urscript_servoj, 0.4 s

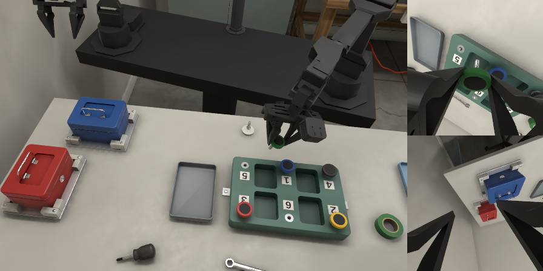R joints 7 -25 115 4 57 -2, 395 -413 234, 53 13 -84, -16 99 5, 66. L joints 22 16 84 4 62 43, 518 275 135, 26 -18 -95, -36 89 -26, 36. Camera 1025 223 748, -60 -18 -78, -31 95 2
servoj([0.1297, -0.4305, 2.0113, 0.0776, 0.9873, -0.0426]) # right
rq_move(0) # right
servoj([0.3760, 0.2782, 1.4732, 0.0762, 1.0779, 0.7577]) # left
rq_move(115) # left

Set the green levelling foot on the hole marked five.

servoj([0.5490, 0.4546, 1.2670, -0.2009, 1.0998, 0.7186]) # left
rq_move(154) # left
